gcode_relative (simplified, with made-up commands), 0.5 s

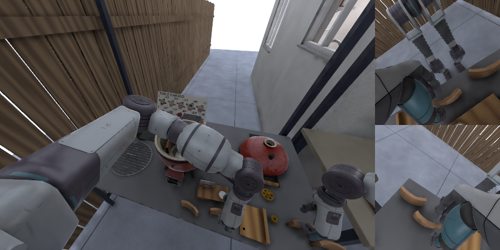R 449 -404 110, 33 0 -94, -94 1 -33, 32, tips 21 32 153, 34 84 155, 9 84 154. L 389 -87 104, 32 0 -95, 95 0 32, 31, tips 21 -32 153, 34 -84 154, 9 -84 154. Base. Head 16 41. Camera 184 23 735, 72 21 -66, 28 -96 0

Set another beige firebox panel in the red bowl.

T1 G91 G1 X0.0 Y0.0 Z0.0 A0.0 B0.0 C0.0 S31.3
T2 G91 G1 X0.9 Y11.8 Z-37.0 A0.2 B-0.4 C-0.5 S31.8
